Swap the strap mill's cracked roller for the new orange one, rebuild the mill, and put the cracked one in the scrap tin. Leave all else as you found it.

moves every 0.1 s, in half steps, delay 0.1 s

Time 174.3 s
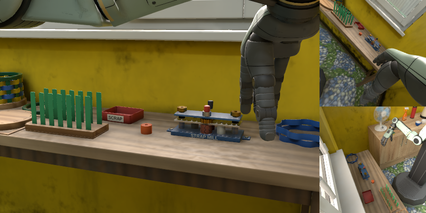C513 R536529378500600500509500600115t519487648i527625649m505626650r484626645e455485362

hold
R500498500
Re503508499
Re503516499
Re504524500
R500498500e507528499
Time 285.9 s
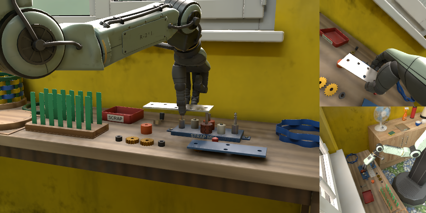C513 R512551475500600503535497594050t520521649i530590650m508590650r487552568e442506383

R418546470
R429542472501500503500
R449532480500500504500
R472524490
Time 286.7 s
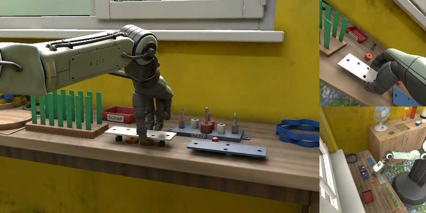C513 R493564468498600503535498594050t520521649i530590650m508590650r487552568e430508372

hold
hold
R498506499499498502500
R498510499497498501500
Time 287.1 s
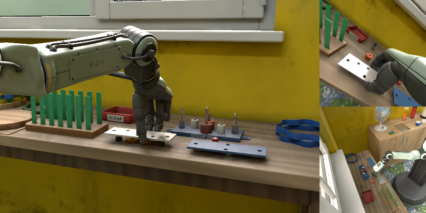C513 R492565468498600503534498594050t520521649i530590650m508590650r487552568e430508373

R498510499
R499506502
hold
R500500500
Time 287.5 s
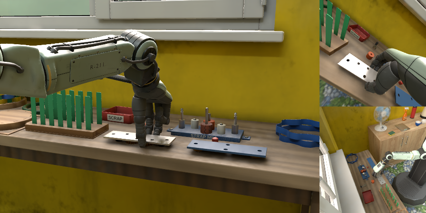C513 R492567468498600502534499594050t520521649i530590650m508590650r487552568e430508373

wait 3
Rt502530493i499486497m499486496
Rt501510499i500495499m500495499
Rt500499500i500501500m501500500
Rm500501500
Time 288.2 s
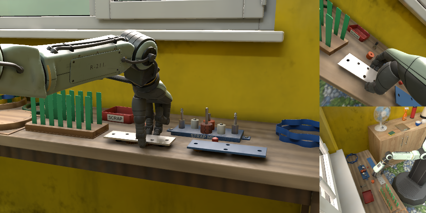C513 R492567468498600502534499594052t520519649i531590650m509590650r487552568e430508373

Ri500501500
Rt500501500i500501500m500501500
Rt500498500i500503500m500503500
Rt500494500i500506500m500507500r500499503
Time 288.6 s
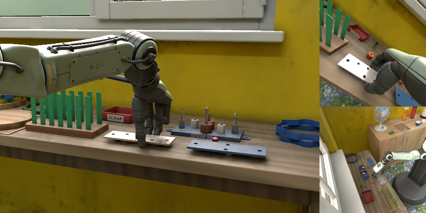C513 R492567468498600502534499594056t520518649i530593650m509593650r487552568e430508373

Rt500493500i500507500m500508500r500499506
Rt500496500m500504500r500499506
Rt500499500i500502500r500499506
Rr500498505
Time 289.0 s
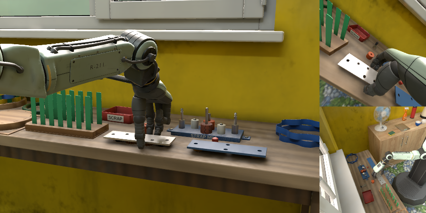C513 R492567468498600502534499594068t519512649i531599650m509599650r487550575e430508373

Rt500501500r500498504
Rr500499503
hold
hold
R500482500
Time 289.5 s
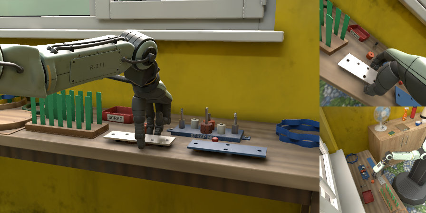C513 R492567468498600502534499594067t519513649i531599650m509599650r487549580e430508373

R500468500
R500476500
hold
hold
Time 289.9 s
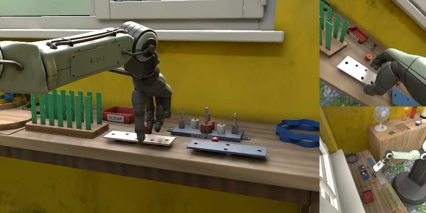C513 R492562468498600502534499594067t519513649i531599650m509599650r487549580e430508373

hold
Rt500499500i500501500m500499500
Rt500494501i498508501m499488497
Rt500485501i494517501m498465476
Rt500479499i491520499m499458454
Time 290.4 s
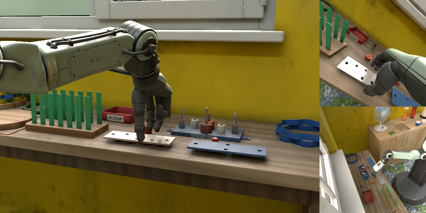C513 R492562468498600502534499594070t519506650i528609651m507581642r487549580e430508373

Rt500481498i492516497m500472450
Rm501489468
Rm501498488
Rm501499495
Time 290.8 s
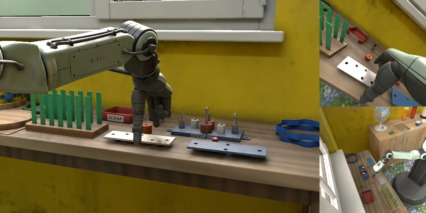C513 R492562468498600502534499594082t519487647i520625648m508552592r487549580e430508373

hold
Rm500500498
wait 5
R510496503500508500500t500508501i499491501
R519492508500516500500t500512501i499488501
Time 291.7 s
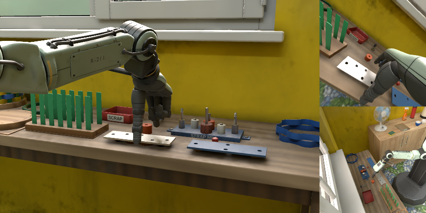C513 R493562468498600502535499594082t519487647i520624648m508552590r487549580e430508373

R527486512500520500500t500513501i500487501
R534482513498524499500t500511500i500490500
R540476514498526499500t500510500i500490500
R541472517500524500500t500511500i500490500
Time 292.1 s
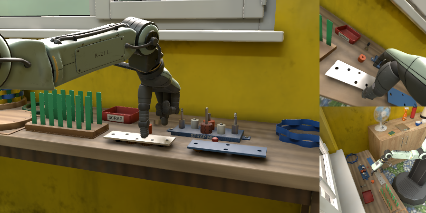C513 R499559470498600502550499587057t520503649i520607650m508552590r487549580e433508377

R543470518498524499500t500511500i500490500
R543468518498526499500t500511500i500489500
R543470516498526499500t500510500i500489500
R543470516498526499500t500510500i500489500
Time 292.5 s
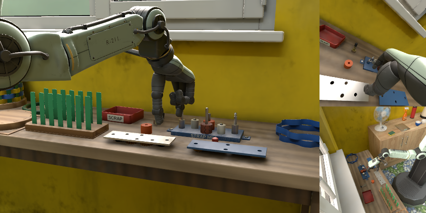C513 R509552474498600502566500575037t520517649i519594650m508552590r487549580e439506384

R545470517498524499500t500509500i500496500
R546472520499524497500t500502500i500496500
R547476518499526497500t500502500i500497500
R547482518500526500500t500502500
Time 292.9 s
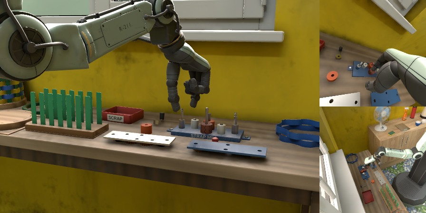C513 R519546478499600501579500561025t519525649i520586650m508552589r487549580e445504392

R546494520500524500500t501516497i502485497m500500497r500500498
R544510519499524497500t500502500i500499500m500501500r500499500
R535528514499526497500t500505499i500495499m500501500r500500499
R522544509498524499500t500494501i499507501m500500502r500500501
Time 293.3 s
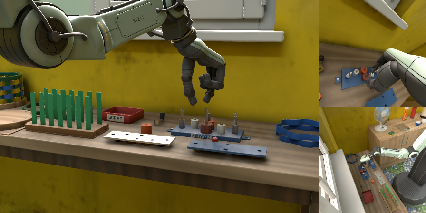C513 R530546482499600501590500544014t520533648i521579649m508553588r487548579e451500399

R512550504498520499500t500496501
R505548503499518497500
R500546500
R498544499
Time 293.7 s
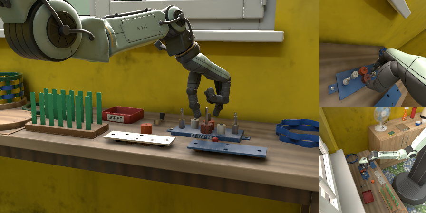C513 R532557483500600500595500530021t519528649i520584649m508552590r487548580e452499402

R498534499
R500520500
hold
hold
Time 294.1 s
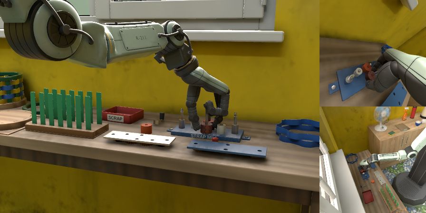C513 R532563483500600500595500530021t519528649i520584649m508552590r487548580e452499402

hold
Rt500503500
Rt500507500i500497501
hold
Rt500505500i500496500
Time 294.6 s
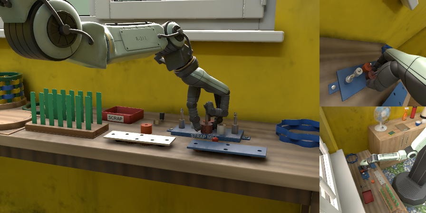C513 R532563483500600500595500530016t519533649i520582650m508552590r487548580e452499402

R500500500t500500499i501494500
Ri501494500
Rt500505499i500496499
Rt501514497i501492497m500500497r500500497
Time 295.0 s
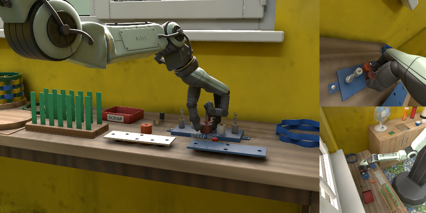C513 R532563483500600500595500530015t519532649i521578651m508552590r487548580e452499402

Rt502521495i502486495m500499496r500500496
Rt502514497i502489497
R500498500i501489497m500500496r500500497
R500486500m500500496r500500497
